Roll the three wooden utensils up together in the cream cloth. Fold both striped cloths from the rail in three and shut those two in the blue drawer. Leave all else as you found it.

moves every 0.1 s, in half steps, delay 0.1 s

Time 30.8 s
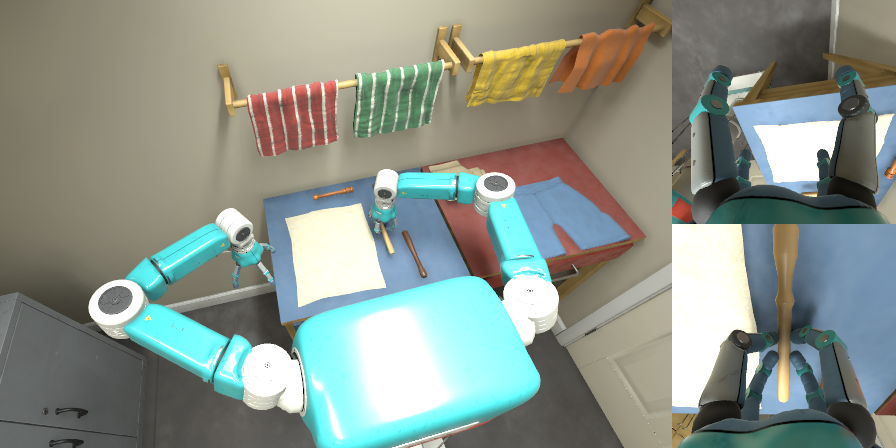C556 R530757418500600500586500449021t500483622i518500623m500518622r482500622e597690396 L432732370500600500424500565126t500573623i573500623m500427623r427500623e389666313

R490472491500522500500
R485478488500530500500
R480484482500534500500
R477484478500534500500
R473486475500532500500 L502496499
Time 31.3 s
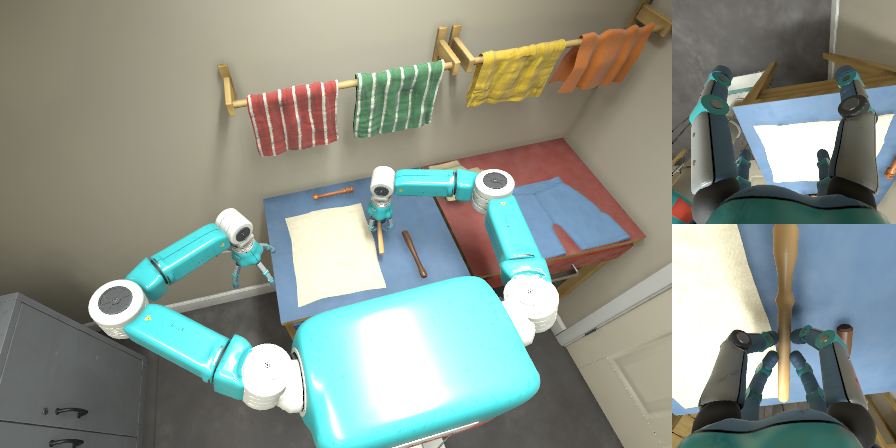C556 R526751415500600500571500429021t500483622i518500623m500518622r482500622e595687396 L432732370500600500424500565126t500573623i573500623m500427623r427500623e389666313

R468486473500532498500
R466488471500532498500
R464490470500534500500
R466490471502534500500
R466490471502532500500
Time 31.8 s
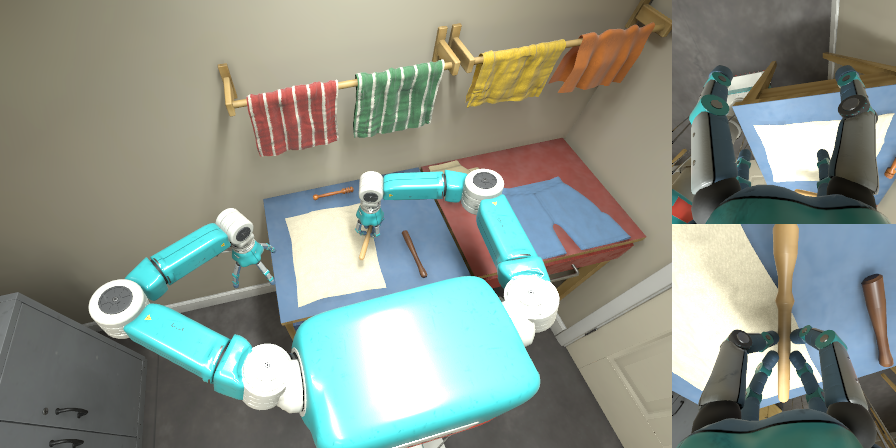C556 R517749408500600500546500411021t500483622i518500623m500518622r482500622e588686396 L432732370500600500424500565126t500573623i573500623m500427623r427500623e389666313

R467494469500532500500
R466496471500534500500
R468496473500534500500
R470498474500532500500
R468500471500532500500
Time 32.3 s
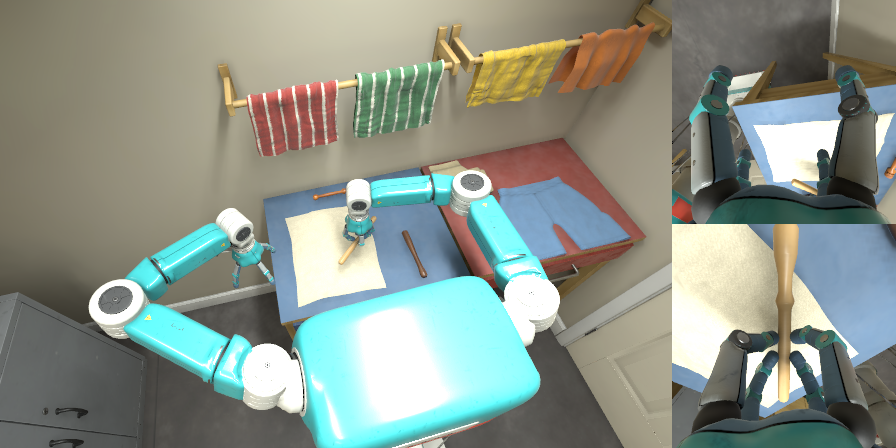C556 R508748401500600500517500401021t500483622i518500623m500518622r482500622e580686395 L432732370500600500424500565126t500573623i573500623m500427623r427500623e389666313

R465502466500534500500
R465504466500534500500
R465506468500532500500
R467506469500532500500t500507497i488500494
R469508469502534500500
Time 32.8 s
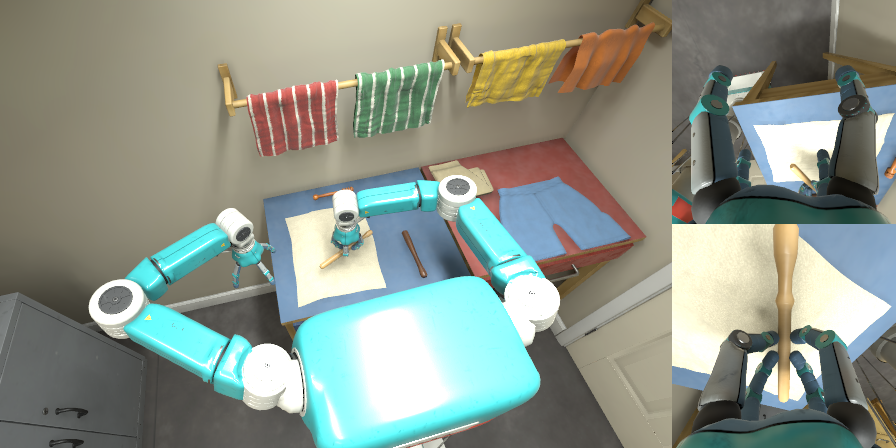C556 R499750393500600499486499401021t500483622i518500623m500518622r482500622e571688393 L432732370500600500424500565126t500573623i573500623m500427623r427500623e389666313

R472510472502534500500
R475510475500532500500
R480512481500532500500
R486512484500532498500
R492512490500524500500
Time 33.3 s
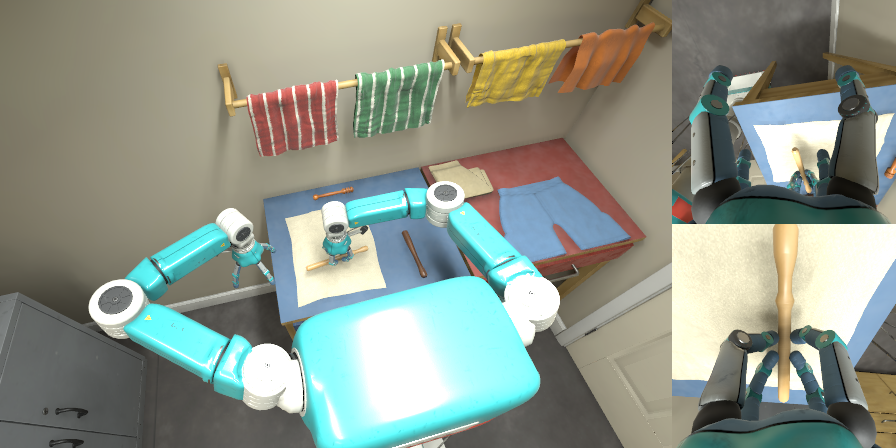C556 R492753387500600500457500410021t500483622i518500623m500518622r482500622e564690390 L432732370500600500424500565126t500573623i573500623m500427623r427500623e389666313

R495514495500514500500
R499520498500508500500
R499522498
R500522498500502500500
R500520498500502500500
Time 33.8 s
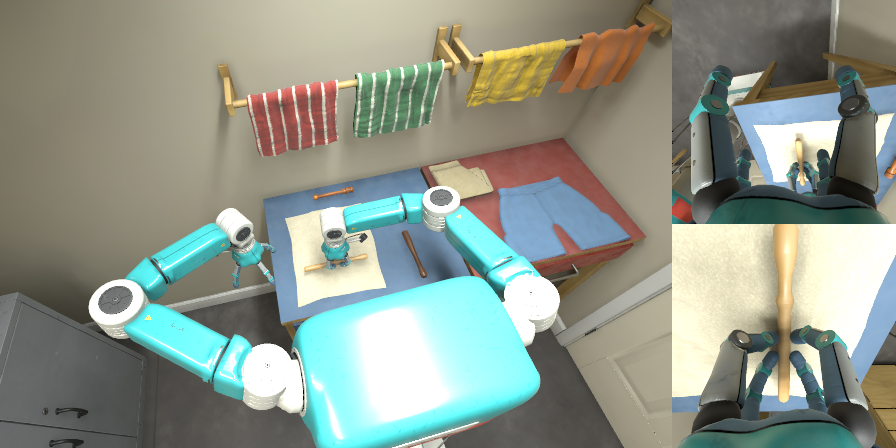C556 R491759386500600500447500415021t500483622i518500623m500518622r482500622e562693389 L432732370500600500424500565126t500573623i573500623m500427623r427500623e389666313

R500518498500502500500
R500512498
R500504498502502500500
hold
hold
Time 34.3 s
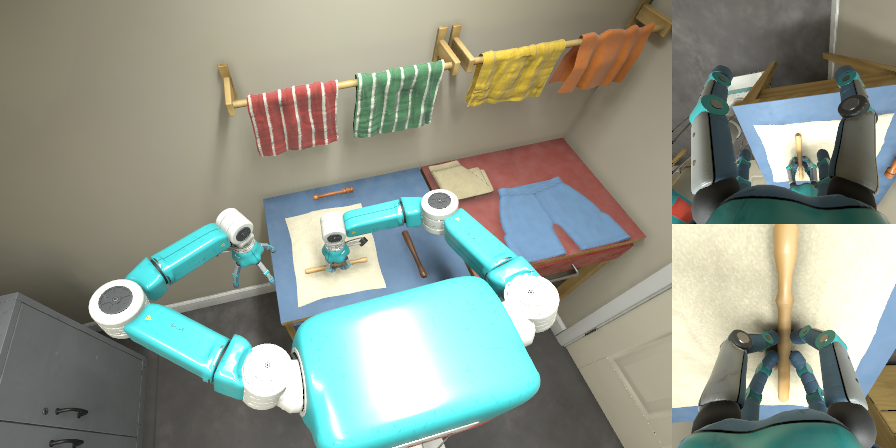C556 R491763385500600500446500416021t500483622i518500623m500518622r482500622e562696388 L432732370500600500424500565126t500573623i573500623m500427623r427500623e389666313

R500496500
Rt500505498i491500496m500491496r509500496
Rt500502499i497500499m500497499r503500499
Rt500499500i501500500m500501500r499500500
R500498498t500498500i502500500m500502500r498500500
Rt500497500i503500500m500504500r496500500
Rt500496500i504500500m500505500r495500500
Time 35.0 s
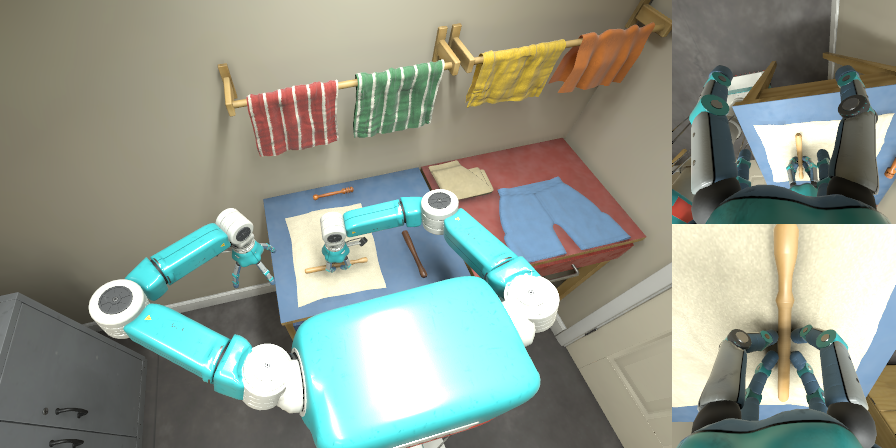C556 R491763386500600500446500416024t500482623i520500623m500519623r481500623e562696388 L432732370500600500424500565126t500573623i573500623m500427623r427500623e389666313

Rt500487500i513500500m500513500r487500500
Ri511500500m500511500
hold
hold
hold
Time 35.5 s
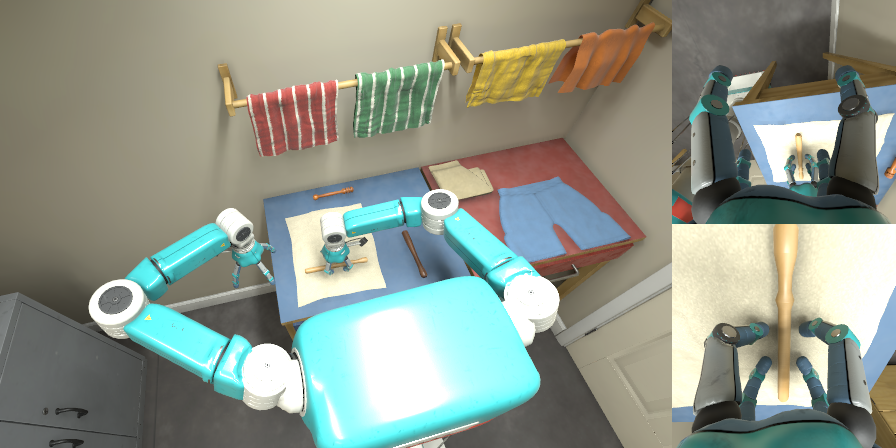C556 R491763386500600500446500416049t500469623i531500623m500531623r469500623e562696388 L432732370500600500424500565126t500573623i573500623m500427623r427500623e389666313

hold
hold
R500498500
R500500500
hold
Rt500499500
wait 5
R500488498
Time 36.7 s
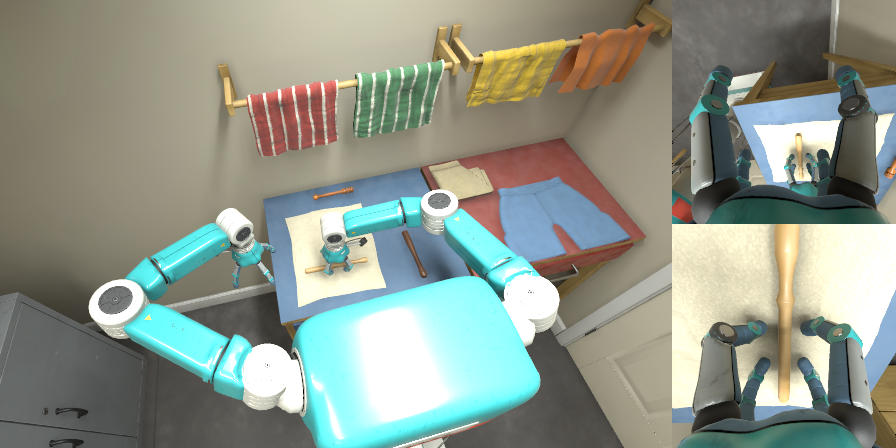C556 R491763386500600500446500416052t500467623i532500623m500533623r467500623e562696388 L432732370500600500424500565126t500573623i573500623m500427623r427500623e389666313

R500478498500498500500
R502468499
R502462499500498500500
R505462497500492500500
R509466498500484500500
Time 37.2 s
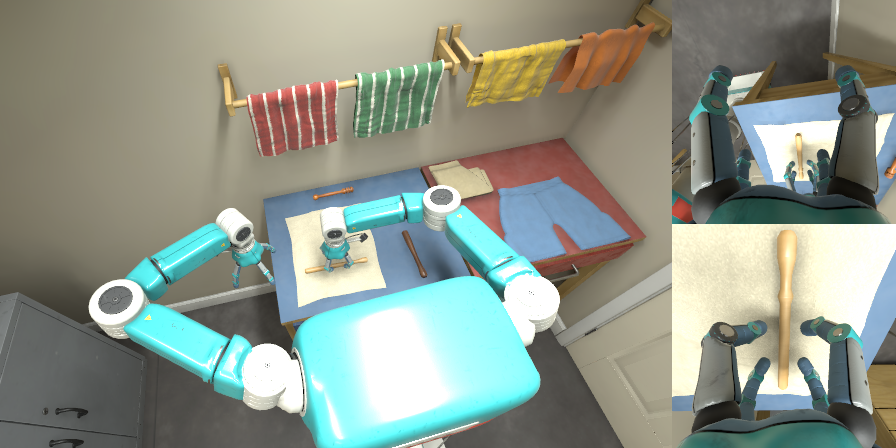C556 R491757386500600500447500415052t500467623i532500623m500533623r467500623e562693389 L432732370500600500424500565126t500573623i573500623m500427623r427500623e389666313

R516472502500476500500
R524476504498468500500
R534478504498466500500
R542480506500466500500
R550482506500466500500
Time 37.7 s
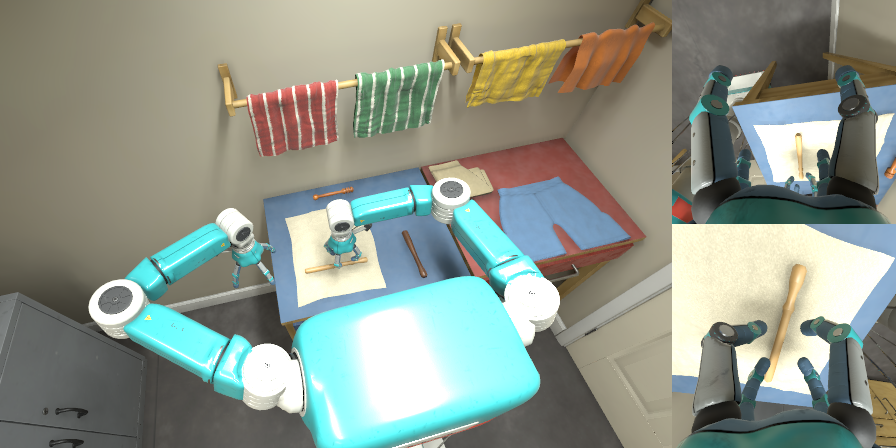C556 R497750387500600500471500404052t500467623i532500623m500533623r467500623e568689392 L432732370500600500424500565126t500573623i573500623m500427623r427500623e389666313

R554484507500466500500
R557484510500466500500
R557486510500466500500
R558488508500466500500
R558490508500466500500
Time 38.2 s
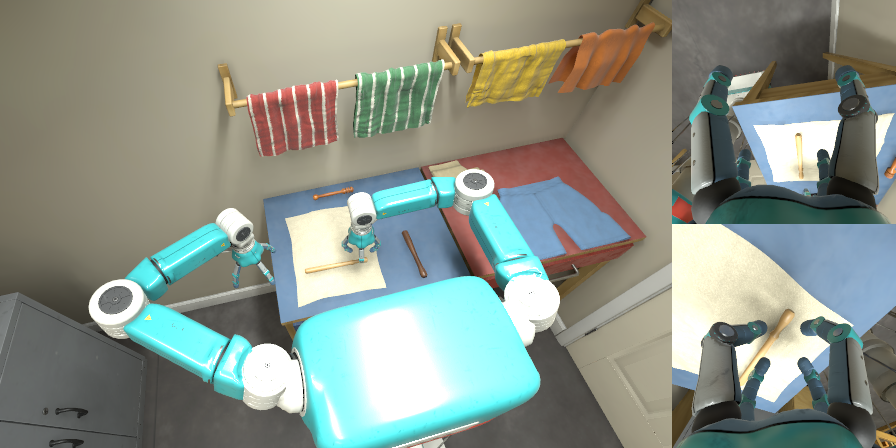C556 R512747390500600500502500400052t500467623i532500623m500533623r467500623e582686395 L432732370500600500424500565126t500573623i573500623m500427623r427500623e389666313

R556494508498466500500
R552496507498466500500
R549498508500466500500e549490500
R548498508500466500500e546488499
R548498506500466500500
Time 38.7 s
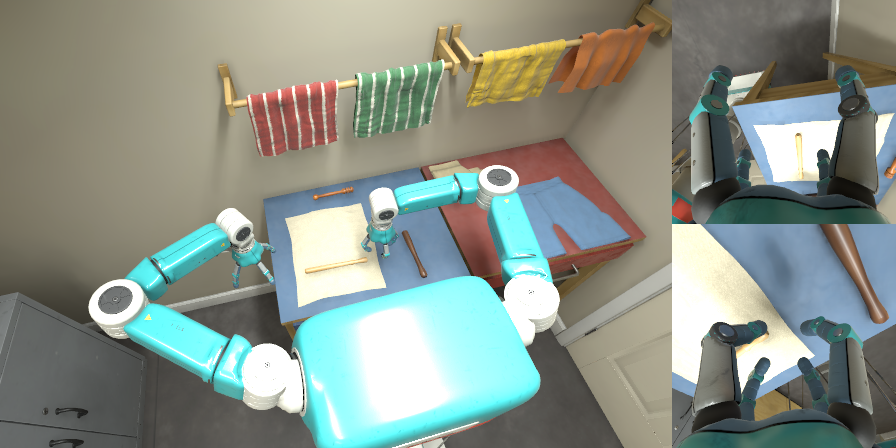C556 R526746392500600500534500406052t500467623i532500623m500533623r467500623e597684396 L432732370500600500424500565126t500573623i573500623m500427623r427500623e389666313

R548500506500466500500
R548502506500466500500
R548504504500466500500
R548506504500466500500
R548506506500466500500
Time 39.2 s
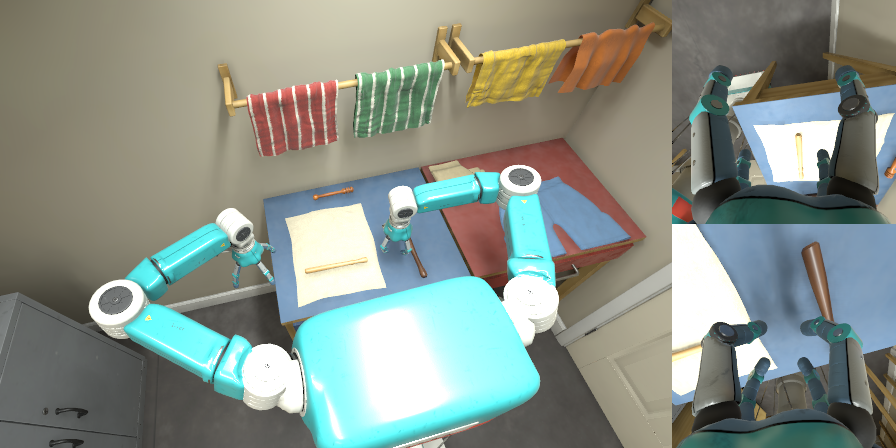C556 R539747394500600500562500421052t500467623i532500623m500533623r467500623e609683395 L432732370500600500424500565126t500573623i573500623m500427623r427500623e389666313

R548508506500466500500
R547510504500466500500
R545510503500470500500
R540510504500474500500
R532508504500478500500
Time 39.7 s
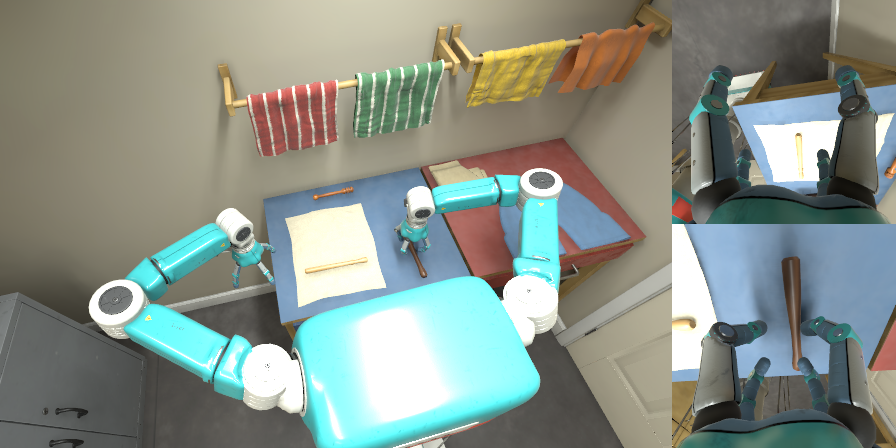C556 R551750395500600500582500443052t500467623i532500623m500533623r467500623e621683392 L432732370500600500424500565126t500573623i573500623m500427623r427500623e389666313

R522506502500484500500
R511502499500492500500
hold
hold
R500506500
R500516500
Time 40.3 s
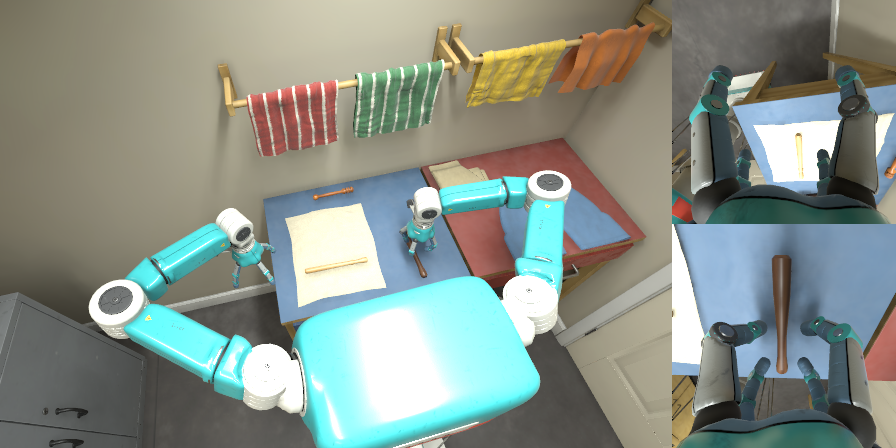C556 R555752396500600500588500452052t500467623i532500623m500533623r467500623e626683390 L432732370500600500424500565126t500573623i573500623m500427623r427500623e389666313

R500524500
R500530500
R500530500
R500528500500498500500
R500522498
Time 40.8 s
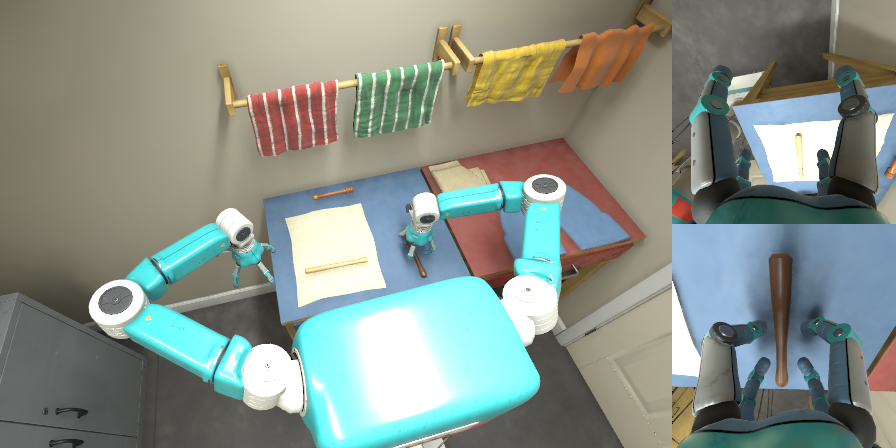C556 R555759396500600500587500452052t500467623i532500623m500533623r467500623e625687390 L432732370500600500424500565126t500573623i573500623m500427623r427500623e389666313

R502516499
R500508498
R500504498
hold
hold
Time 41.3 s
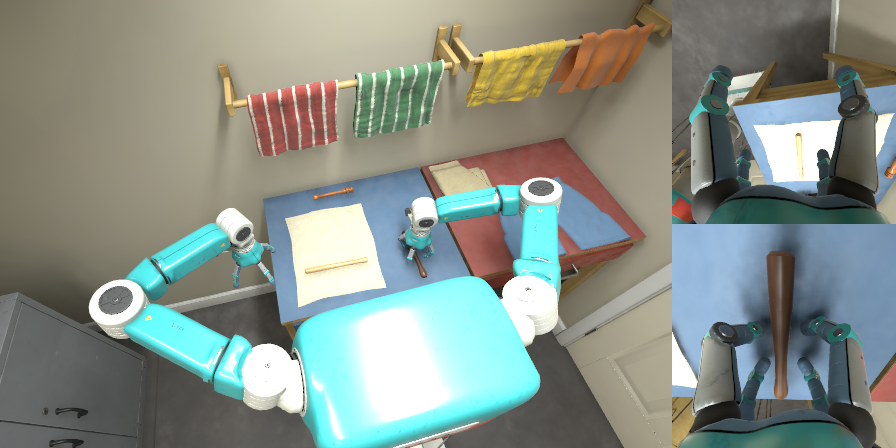C556 R555763396500600500588500452052t500467623i532500623m500533623r467500623e625690390 L432732370500600500424500565126t500573623i573500623m500427623r427500623e389666313

hold
Rt500504500i495500500m500496500r504500500
hold
Rt500504500
Rt500504500i495500500m500496500r504500500
Rt500504500i496500500m500496500
Rt500504500i496500500r504500500
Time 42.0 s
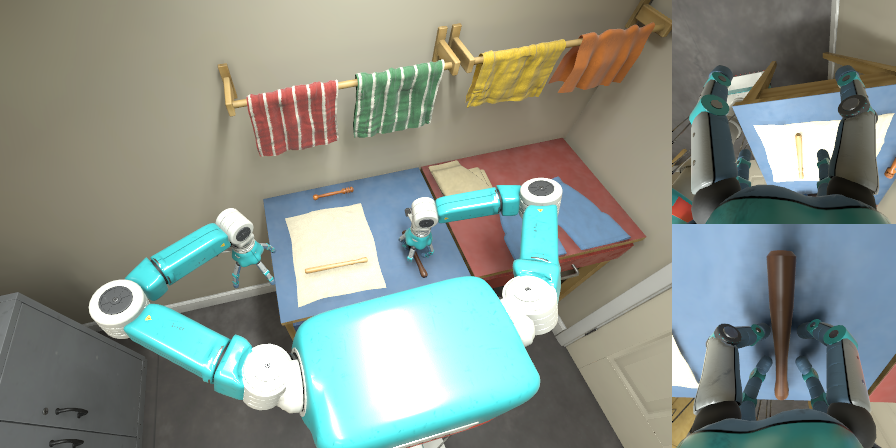C556 R555763396500600500588500452043t500472623i527500623m500529623r471500623e625690390 L432732370500600500424500565126t500573623i573500623m500427623r427500623e389666313

Rt500504500i495500500m500496500r504500500
Rt500504500m500496500
Rt500502500i501500500r504500500
Rt500499500i501500500m500496500r501500500
Rt500501500i498500499m500500501
Rt500505498i492500497m500495498r505500498
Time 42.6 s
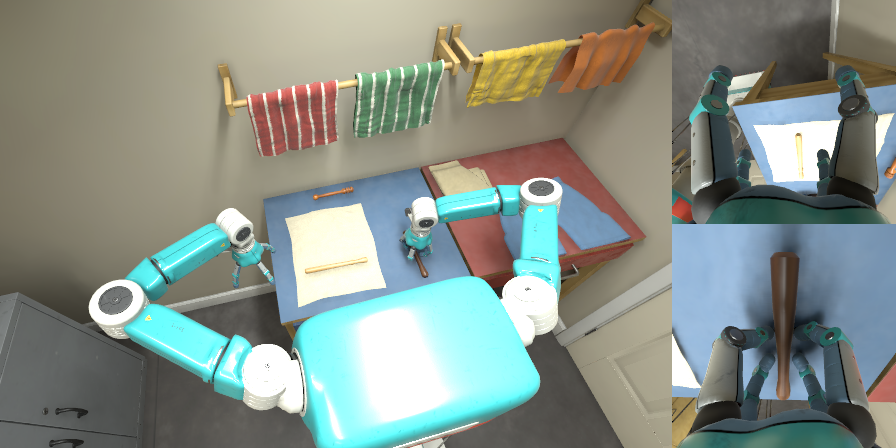C556 R555763396500600500588500452033t500477623i523500623m500523623r476500623e625690390 L432732370500600500424500565126t500573623i573500623m500427623r427500623e389666313

Rt500509497i487500495m500491496r510500496
Rt500510496i486500495m500487494r513500495
hold
Rm500490496r510500496
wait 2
R500490498500502500500
R499480498500504500500e500482502
R496468499500504500500
R496460499500506500500
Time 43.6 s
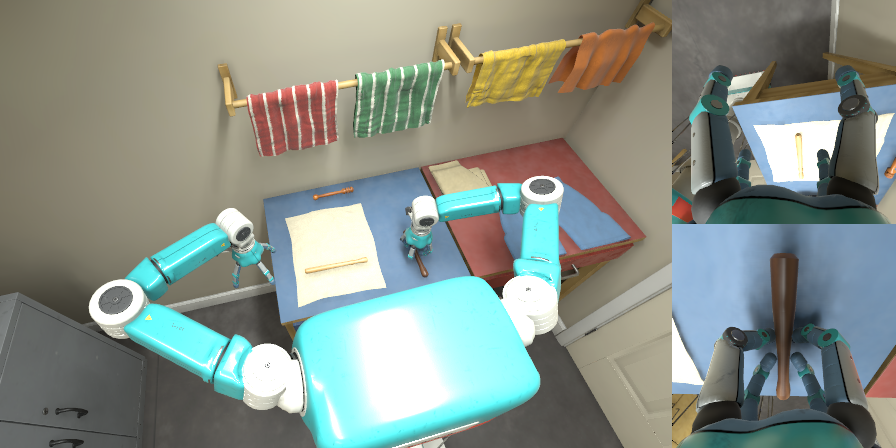C556 R555761396500600500587500451028t500479622i521500622m500520622r478500622e625688390 L432732370500600500424500565126t500573623i573500623m500427623r427500623e389666313

R494462499500512500500
R490468499500518500500
R480474497500524500500
R472476497502530500500t500505498r510500496
R464480497500534498500t500501500m500490496
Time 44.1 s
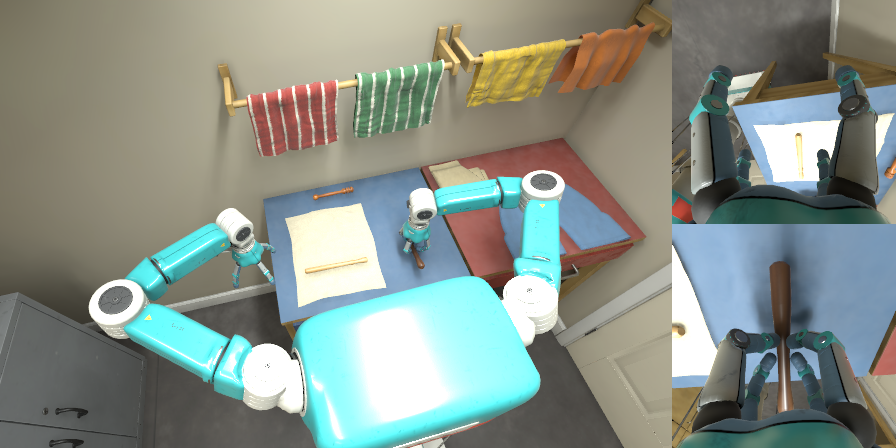C556 R552753396500600500578500438021t500486619i512500619m500520622r478500622e623684391 L432732370500600500424500565126t500573623i573500623m500427623r427500623e389666313

R458482495500536500500
R451484498500534500500
R445484496500534500500i499500500
R441486495500534500500
R439488497502534500500
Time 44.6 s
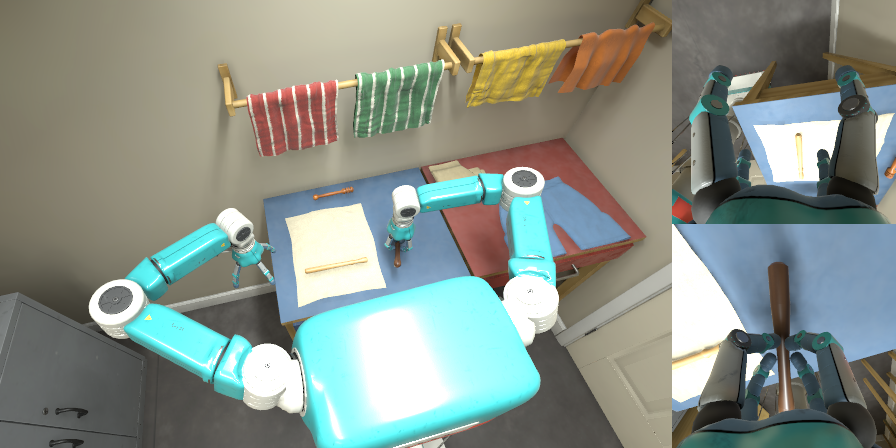C556 R539749396500600500554500416020t500486620i510500619m500520622r478500622e612684395 L432732370500600500424500565126t500573623i573500623m500427623r427500623e389666313

R443490496502532500500
R466492497500520500500
hold
R502498499
R500498498500500500500
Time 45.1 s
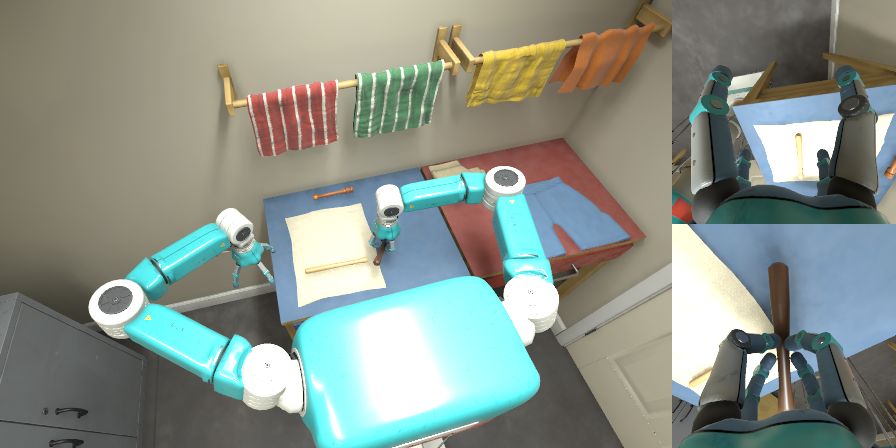C556 R529747395500600500538500407020t500486620i510500619m500520622r478500622e601684396 L432732370500600500424500565126t500573623i573500623m500427623r427500623e389666313

hold
hold
hold
hold
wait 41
R496496499502504499500
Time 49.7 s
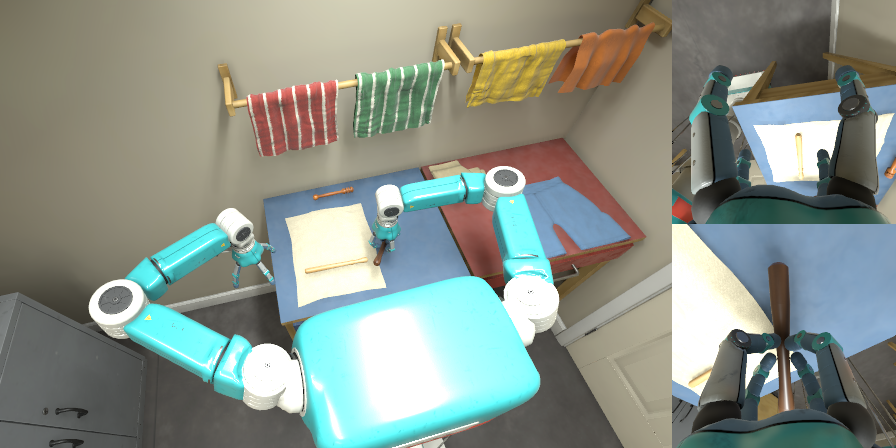C556 R529748395500600500538500407020t500486620i510500619m500520622r478500622e601685396 L432732370500600500424500565126t500573623i573500623m500427623r427500623e389666313

R490496499502508499500
R482496499503512497500
R475498500503516495500
R471498501505518495500
R469498500505520495500
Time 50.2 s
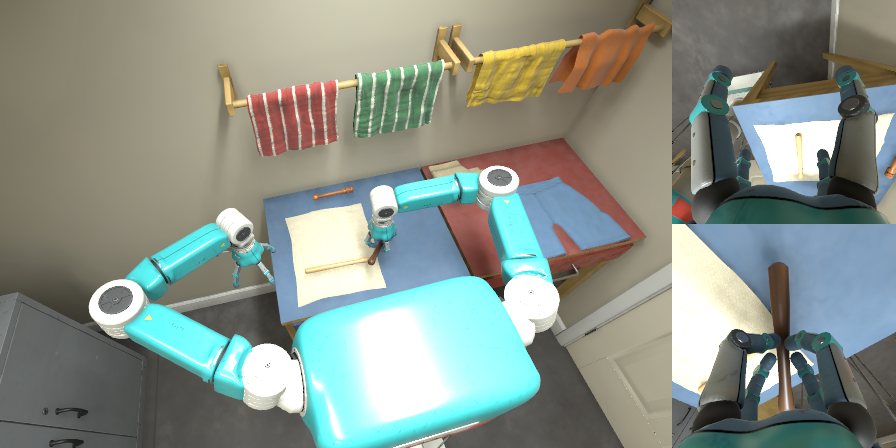C556 R526748396503600502529501404020t500486620i510500619m500520622r478500622e596684396 L432732370500600500424500565126t500573623i573500623m500427623r427500623e389666313

R469498500505522495500
R469498500506522493500
R467498500506522493500
R468498498505522495500
R469498498505520495500
